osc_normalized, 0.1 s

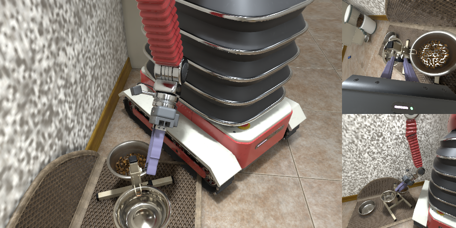R 205 -431 244, 39 -59 -71, -70 31 -64, 32. Camera 587 -665 819, -59 47 -65, 63 78 -1

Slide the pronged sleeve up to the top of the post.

[0.000, -0.001, 0.005, -0.007, 0.098, -0.031, 0.55]
